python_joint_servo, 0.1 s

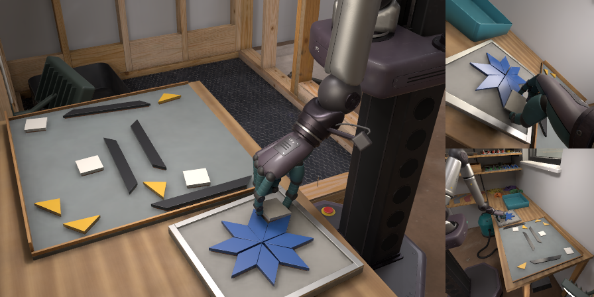R joints -49 48 -4 124 45 -37 -5, 420 254 39, 15 2 -99, 98 10 15, 30, tips 15 15 124, 15 75 126, 7 44 68, -10 41 60, -21 41 55. Torso joints 691. Base. Camera 794 858 650, -34 -75 -57, -91 41 0
arm.servo_j([-0.854, 0.830, -0.065, 2.160, 0.784, -0.652, -0.092])
arm.gripper.move(0.030)
arm.move_thumb(0.015, 0.015, 0.124)
arm.move_index(0.015, 0.075, 0.126)
arm.move_middle(0.007, 0.044, 0.068)
arm.move_ring(-0.010, 0.041, 0.060)
arm.move_little(-0.021, 0.041, 0.055)
torso.move(0.691)
base.move(0.000, 0.000, 0.000)

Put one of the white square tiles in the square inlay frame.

arm.gripper.move(0.015)
arm.move_thumb(0.014, 0.016, 0.124)
arm.move_index(0.015, 0.073, 0.125)
arm.move_little(-0.021, 0.040, 0.055)
